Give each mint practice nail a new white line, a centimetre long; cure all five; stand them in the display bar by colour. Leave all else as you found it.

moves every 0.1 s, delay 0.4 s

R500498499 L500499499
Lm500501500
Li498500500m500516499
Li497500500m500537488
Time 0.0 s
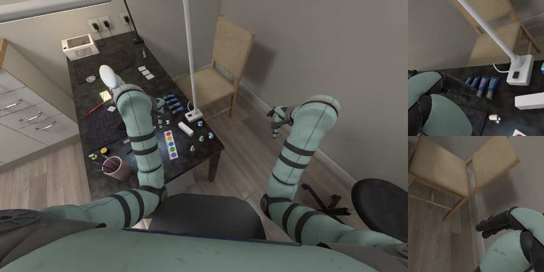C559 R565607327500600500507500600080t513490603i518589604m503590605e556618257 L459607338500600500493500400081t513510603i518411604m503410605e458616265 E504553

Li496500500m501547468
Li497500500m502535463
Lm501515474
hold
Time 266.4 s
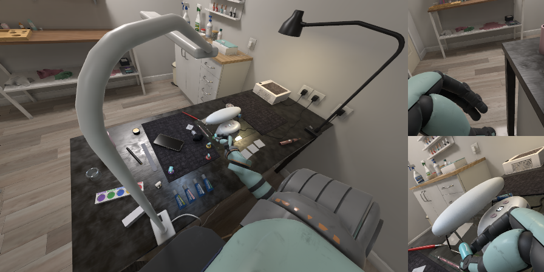C548 R532623362429537559564499577000t512532605i514548606m506537559e591614258 L386614244537582544576500436017t513476604i520446605m506446606e432620167 E460541

R525514514500505501500
R517508509500504500500
R508503504
hold
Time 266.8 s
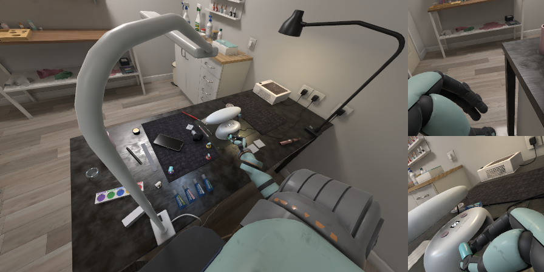C548 R552631369436535568573499569000t513532605i514547606m506537559e593613256 L386614244537582544576500436017t513476604i520446605m506446606e431620167 E460541

hold
hold
R496501504
R491502509
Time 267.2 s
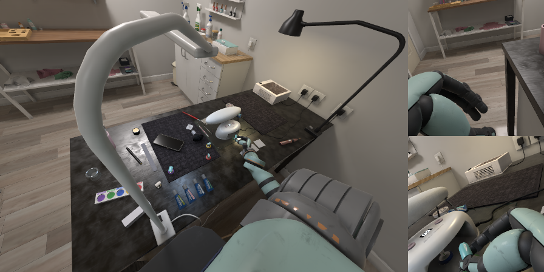C548 R560636374439535571576500565000t513532605i514547606m506537559e591614258 L386614244537582544576500436017t513476604i520446605m506446606e431620167 E460541

R489501512501500500500
R490500512
R491499510
R492499508
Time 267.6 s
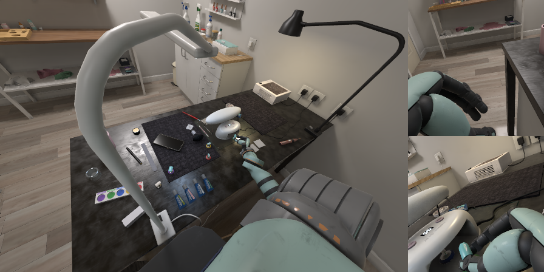C548 R559636375439535572576500565000t513532605i514547606m506537559e590615259 L386614244537582544576500436017t513476604i520446605m506446606e431620167 E460541

R495500506
R497501503
hold
R500499500
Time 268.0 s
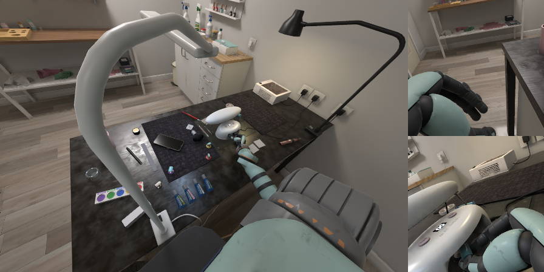C548 R554637380439534572576500565000t513532605i514547606m506537559e586617264 L386614244537582544576500436017t513476604i520446605m506446606e431620167 E460541

hold
hold
Rt501503499i500497499
Rt500501500i500499500
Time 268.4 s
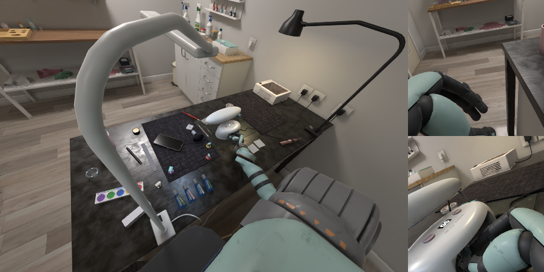C548 R553638382439534572576499565000t513532605i514547606m506537559e584618266 L386614244537582544576500436017t513476604i520446605m506446606e431620167 E460541

Rt500499500i500501500
Rt500499500i500501500
Rt500498500i500502500
Rt500497500i500503500
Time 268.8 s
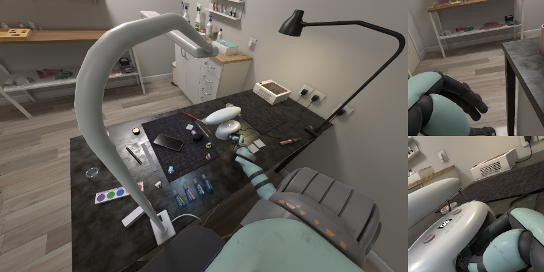C548 R553638382439534572576499565000t513532605i514548606m506537559e584618266 L386614244537582544576500436017t513476604i520446605m506446606e431620167 E460541

Rt500495500i500505500m500500501
Ri499503500m500500502
hold
Rm499500502
hold
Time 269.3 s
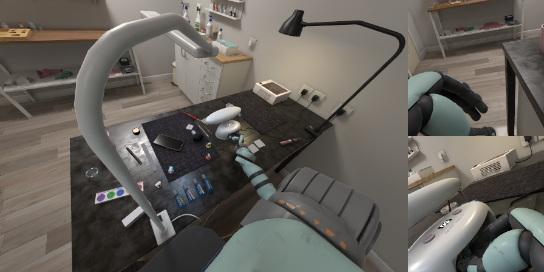C548 R553638382439534572576499565002t513529605i514551606m506537559e584618266 L386614244537582544576500436017t513476604i520446605m506446606e431620167 E460541

hold
Rm500500501
hold
R502498498
R507498492e509495494
R512497485e513492487
R515496482e512492483
R515495483500499501500e510493483
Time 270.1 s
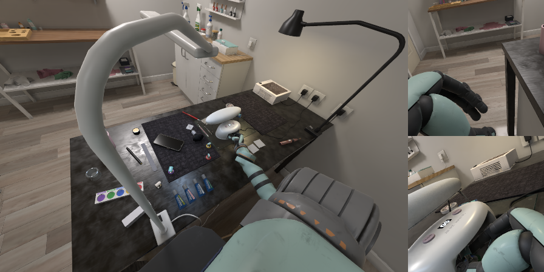C548 R553638382439534572576499565007t513525605i513553606m505536562e584618266 L386614244537582544576500436017t513476604i520446605m506446606e431620167 E460541

R509496489e506496489
R503498496500500500500e502499496
hold
hold
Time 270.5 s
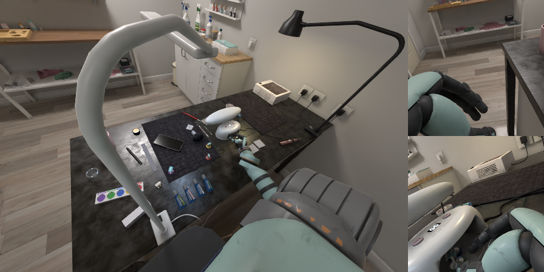C548 R556637378440534572576499565007t513525605i513553606m505537562e589616261 L386615244537582544576500436017t513476604i520446605m506446606e432620167 E460541

R492492494500495500500t500499500i500501500
R483486488500490499500t500498500i500503500
R478484484500486499500
R476485483500485499500
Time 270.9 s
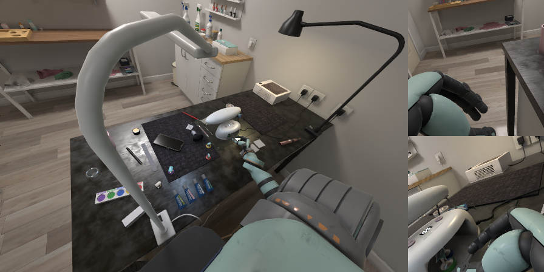C548 R559637374439534571576500565007t513525605i513553606m505537562e590615258 L386615244537582544576500436017t513476604i520446605m506446606e432620167 E460541

R484491488500490500500
R494496495
hold
hold
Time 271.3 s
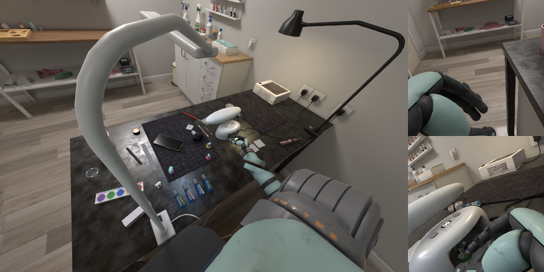C548 R553632370431535563567499574009t513524605i513555606m505537562e597610258 L386614244537582544576500436017t513476604i520446605m506446606e431620167 E460541

hold
Re493506496
Re483513491
Re478515489
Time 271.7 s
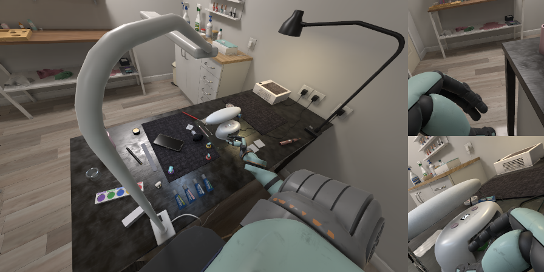C548 R548630367426535557560499580010t513524605i513556606m505537562e600607258 L386615244537582544576500436017t513476604i520446605m506446606e431620167 E460541

Re477515490
Re475515491
Re473515491
Re471514492
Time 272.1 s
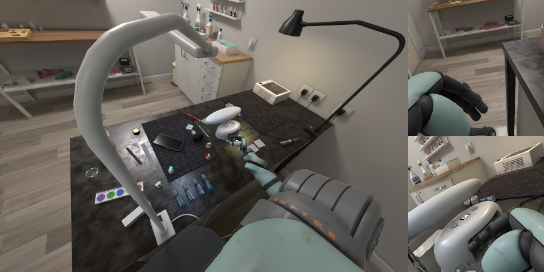C548 R548630366425535557560500580010t513524605i513556606m505537562e597610256 L386614244537582544576500436017t513476604i520446605m506446606e431620167 E460541

Re468514494
R501499499e465514495
Re475509497
hold
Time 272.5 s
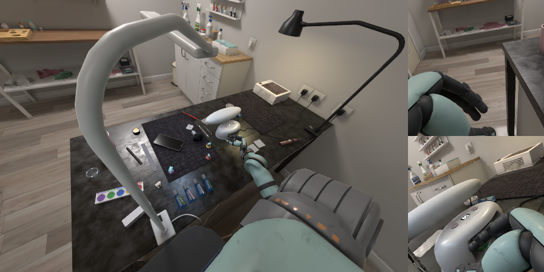C548 R548630367425535557560500580010t513524605i513556606m505537562e586616252 L386614244537582544576500436017t513476604i520446605m506446606e431620167 E460541

hold
hold
R488497492500493499500
R475495484500485498500
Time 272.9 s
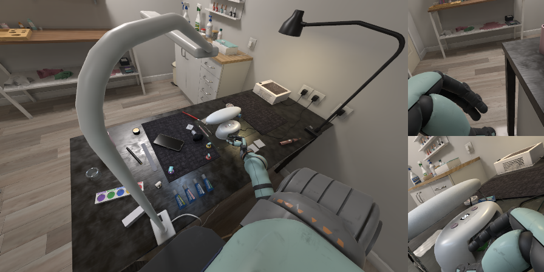C548 R548630367425535557560499580010t513524605i513556606m505537562e574622250 L386614244537582544576500436017t513476604i520446605m506446606e432620167 E460541

R471495480500483499500e537484502
R471496480500482499500e537483506
R471498480500482499500e534483511
R470498480500482499500
